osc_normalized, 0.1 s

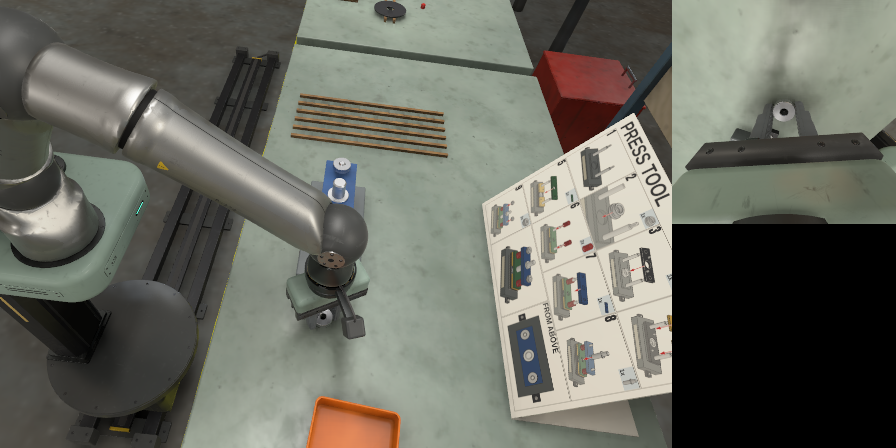R 570 -147 15, 0 0 -100, -87 -50 0, 31. Base. Camera 558 -449 649, 2 61 -79, 99 9 9

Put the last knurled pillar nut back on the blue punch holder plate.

[-0.004, 0.007, 0.075, 0.000, 0.000, 0.000, 0.62, 0.000, 0.000, 0.000]
